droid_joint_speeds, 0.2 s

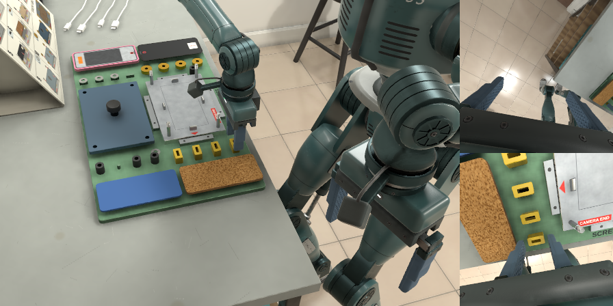R joints 87 41 -109 126 -104 75 -74, 327 -132 43, -1 0 -100, -31 -95 1, 40. L joints 124 53 -108 83 -72 101 -152, 488 343 318, 0 0 -100, 0 -100 0, 110. Torso joints 380. Base. Camera 864 553 842, -44 -57 -70, -81 58 3

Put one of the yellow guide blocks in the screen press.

[-0.10, -0.02, -0.06, -0.06, -0.13, -0.07, 0.00, 0.64, 0.00, 0.00, 0.00, 0.01, 0.00, 0.00, 0.00, 0.00, 0.002, 0.000, 0.000, 0.00]
